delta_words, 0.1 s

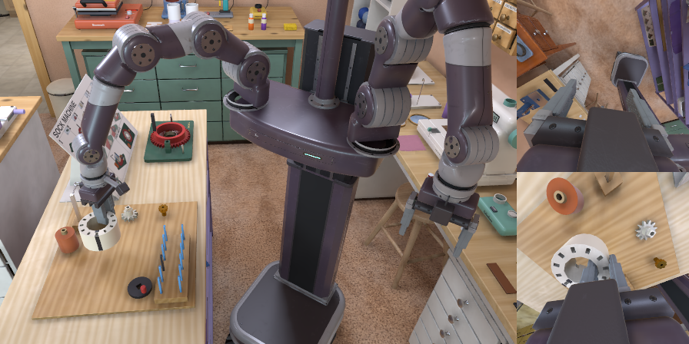R -400 791 797, -1 100 -1, 27 1 96, 25. L 358 584 544, 0 100 0, -85 0 53, 94. Base. Camera 1738, 2 62 79, 100 -3 0

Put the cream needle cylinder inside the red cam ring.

R right 3 up 14 away 65 ccw 9 close 25 L right 0 tipaway 0 B500500500
